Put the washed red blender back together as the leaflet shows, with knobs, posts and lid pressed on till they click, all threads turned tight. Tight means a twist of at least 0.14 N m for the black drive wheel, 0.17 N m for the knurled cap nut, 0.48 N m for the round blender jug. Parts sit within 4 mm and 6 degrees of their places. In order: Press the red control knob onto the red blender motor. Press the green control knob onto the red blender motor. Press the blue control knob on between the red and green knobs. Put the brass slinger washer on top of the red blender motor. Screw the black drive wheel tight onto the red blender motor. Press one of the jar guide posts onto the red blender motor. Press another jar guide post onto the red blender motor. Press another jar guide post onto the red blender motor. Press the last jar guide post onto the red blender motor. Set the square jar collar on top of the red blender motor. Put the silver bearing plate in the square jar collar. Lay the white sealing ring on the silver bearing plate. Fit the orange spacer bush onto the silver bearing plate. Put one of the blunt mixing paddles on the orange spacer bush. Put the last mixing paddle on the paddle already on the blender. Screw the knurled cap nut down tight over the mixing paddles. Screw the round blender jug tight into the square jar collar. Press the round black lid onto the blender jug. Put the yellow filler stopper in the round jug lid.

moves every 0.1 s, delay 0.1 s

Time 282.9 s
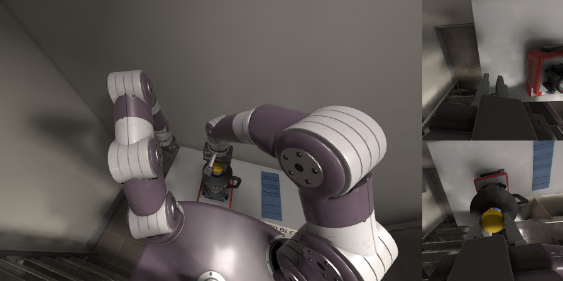C554 R507646321500600500598500482046e536544277 L449684357500600500587500451017e454563330

R501504498
R501505498
R501505498
R501504498
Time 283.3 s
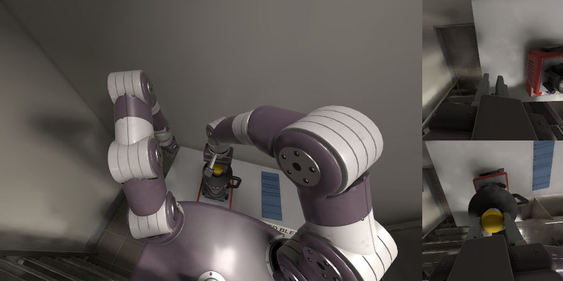C554 R507648321500600500598500482046e535545277 L449684357500600499587500451017e454563330

R501504498
R501506499
R501509498
R501510498
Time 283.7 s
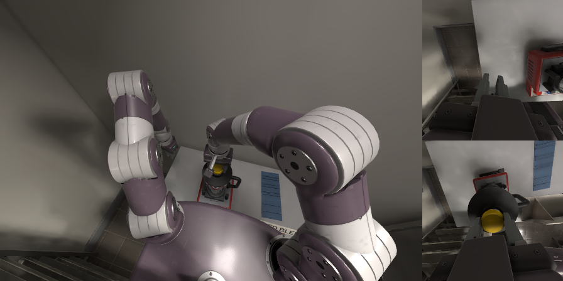C554 R507649321500600501598500482046e535545279 L449684357500600500587500451017e453563331

R501510499
R501510499
R501511499
R501511499
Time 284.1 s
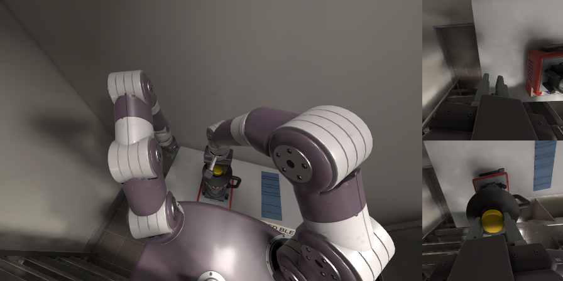C554 R507651321500600500598500482046e534546279 L449684357500600500587500451017e453563330

R501513499
R501515498
R501517498
R501500500
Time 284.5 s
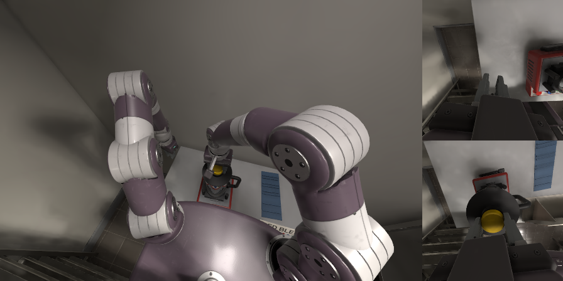C554 R507651322500600501598500481046e534546280 L449684358500600500587500451017e453563331

hold
R500500500
hold
hold
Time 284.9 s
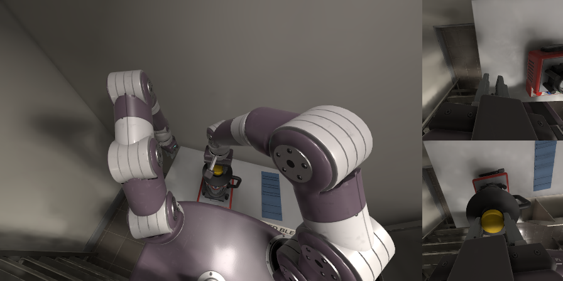C554 R507651321500600500598500482046e534546279 L449684357500600499587500451017e454562330

hold
hold
R500500498499500500511
hold
